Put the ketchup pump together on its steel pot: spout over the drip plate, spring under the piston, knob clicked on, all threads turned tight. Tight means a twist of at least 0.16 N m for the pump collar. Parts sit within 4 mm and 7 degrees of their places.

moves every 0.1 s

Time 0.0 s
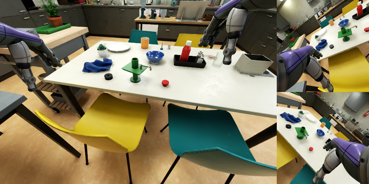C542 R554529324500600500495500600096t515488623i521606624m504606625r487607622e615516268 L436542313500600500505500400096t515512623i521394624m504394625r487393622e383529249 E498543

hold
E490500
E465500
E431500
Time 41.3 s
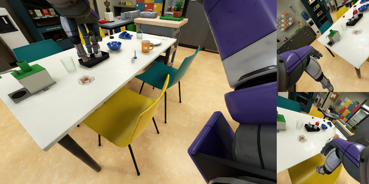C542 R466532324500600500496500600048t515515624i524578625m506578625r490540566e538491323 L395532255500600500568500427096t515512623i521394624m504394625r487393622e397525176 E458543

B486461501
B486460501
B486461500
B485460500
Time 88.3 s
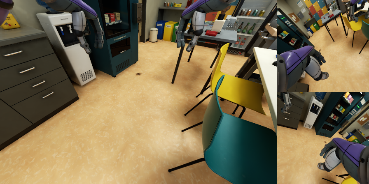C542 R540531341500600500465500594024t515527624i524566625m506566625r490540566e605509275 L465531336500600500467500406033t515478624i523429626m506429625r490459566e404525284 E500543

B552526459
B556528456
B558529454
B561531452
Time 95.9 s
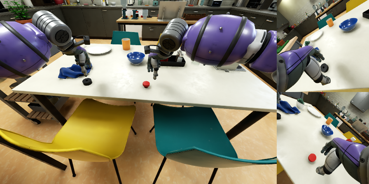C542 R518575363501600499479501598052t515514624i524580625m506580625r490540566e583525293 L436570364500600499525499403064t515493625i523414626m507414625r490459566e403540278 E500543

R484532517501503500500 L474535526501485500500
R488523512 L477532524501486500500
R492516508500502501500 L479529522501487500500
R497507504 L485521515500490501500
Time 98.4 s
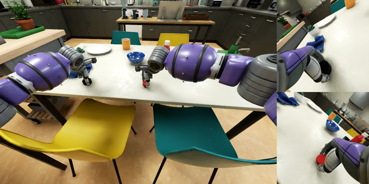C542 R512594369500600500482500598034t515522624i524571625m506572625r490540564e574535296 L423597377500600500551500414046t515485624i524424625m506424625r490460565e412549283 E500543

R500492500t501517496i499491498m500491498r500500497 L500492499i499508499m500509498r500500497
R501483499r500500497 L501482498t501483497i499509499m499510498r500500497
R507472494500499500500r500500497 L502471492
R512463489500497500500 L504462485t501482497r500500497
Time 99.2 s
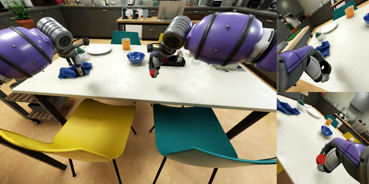C542 R522568361500600501476499597034t515523624i524571625m506571625r490541558e588523290 L426570365500600501551501414044t515484624i524425625m506424625r490459558e403540279 E500543

R522457480499496500500 L507454474
R522455481499496500500 L507453474r500499499
R521456481499496500500 L507454474e495479497
R521456481499496500500e516483483 L507454474
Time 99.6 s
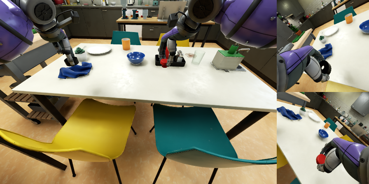C542 R531549352500600500470500596034t515523624i524571625m506571625r490542556e597515283 L429550354500600501551501414044t515484624i524425625m506424625r490458556e400532276 E500543

R520460481499496500500e514482483 L507457475
R518463484500497500500 L507461478e499475497
R513474488500498500500 L505472484e498474495
R508482492 L502481490e497479494
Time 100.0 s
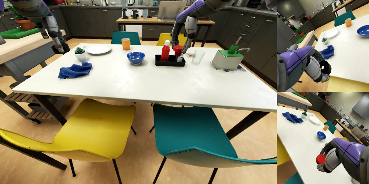C542 R538535346500600500466499594034t515523624i524571625m506571625r490542556e603509276 L432535345500600501551501414044t515484624i524425625m506424625r490457556e399522275 E500543

R503492497 L501491496
hold
R500500501500499499500
R500500500 L500500500
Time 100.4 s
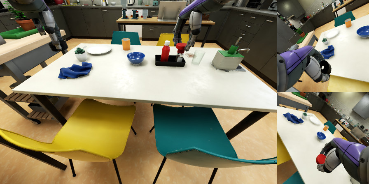C542 R540532344500600500465500594034t515523624i524571625m506571625r490542556e603509276 L432532344500600500551500414044t515484624i524425625m506424625r490457556e399520274 E500543

R500500500500500500500
R500500500
B500499500
B499497500
B499495500
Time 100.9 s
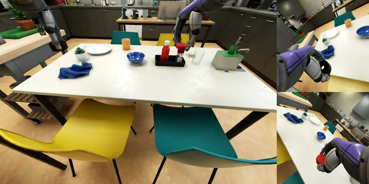C542 R540532344500600500465500594034t515523624i524571625m506571625r490542556e603509276 L432532344500600500551500414044t515484624i524425625m506424625r490457556e399520274 E500543

B498493500
B498491500
B498488500
B497486500
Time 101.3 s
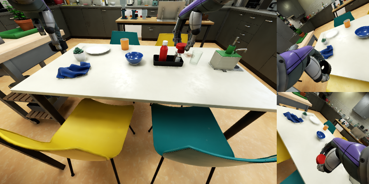C542 R540532344500600500465500594034t515523624i524571625m506571625r490542556e603509276 L432532344500600500551500414044t515484624i524425625m506424625r490457556e399520274 E500543

B496485500
B496483500
B496481500
B496479500
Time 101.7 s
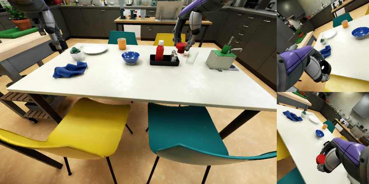C542 R540532344500600500465500594034t515523624i524571625m506571625r490542556e603509276 L432532344500600500551500414044t515484624i524425625m506424625r490457556e399520274 E500543

B495477499
B495475499
B495474500
B494472500
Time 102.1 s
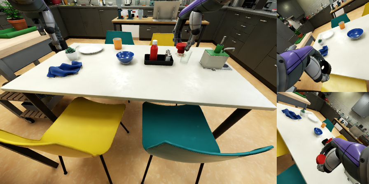C542 R540532344500600500465500594034t515523624i524571625m506571625r490542556e603509276 L432532344500600500551500414044t515484624i524425625m506424625r490457556e399520274 E500543

B493471500
B493469500
B493468500
B493467500
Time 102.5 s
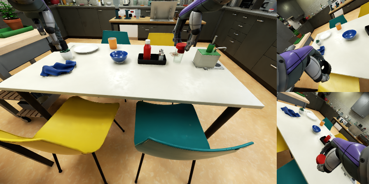C542 R540532344500600500465500594034t515523624i524571625m506571625r490542556e603509276 L432532344500600500551500414044t515484624i524425625m506424625r490457556e399520274 E500543

B493465499
B493464499
B492463500
B492462500
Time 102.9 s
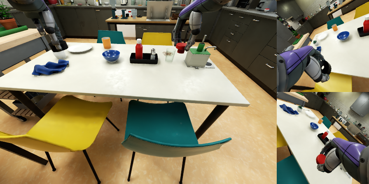C542 R540532344500600500465500594034t515523624i524571625m506571625r490542556e603509276 L432532344500600500551500414044t515484624i524425625m506424625r490457556e399520274 E500543

Rt500517496m500491497r500501500 B492462500
B492461499
B491461499
B491460500
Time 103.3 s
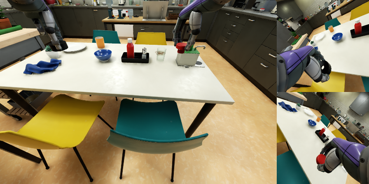C542 R540532344500600500465500594034t515523624i524571625m507571625r490543556e605509275 L432532344500600500551500414044t515484624i524425625m506424625r490457556e401520274 E500543

B491459500
B492459500
B491459499
B491459500
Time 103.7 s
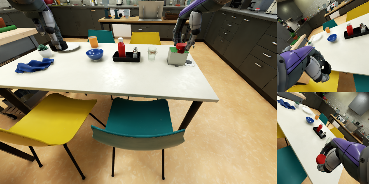C542 R540532344500600500465500594034t515523624i524571625m507571625r490543556e603509276 L432532344500600500551500414044t515484624i524425625m506424625r490457556e399520274 E500543

B491459500
B491459500
B491459499
B492460499
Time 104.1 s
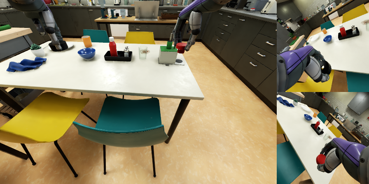C542 R540532344500600500465500594034t515523624i524571625m507571625r490543556e603509276 L432532344500600500551500414044t515484624i524425625m506424625r490457556e399520274 E500543

B492460500
Lm500510497r500499500 B492461500
B492462500
B492462499
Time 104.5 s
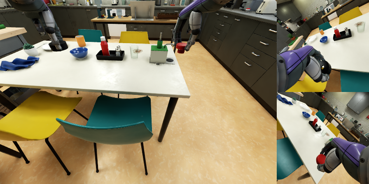C542 R540532344500600500465500594034t515523624i524571625m507571625r490543556e605509276 L432532344500600500551500414044t515484624i524425625m506424625r490457556e401520274 E500543

B492463499
B492465500
B492466500
B493466500
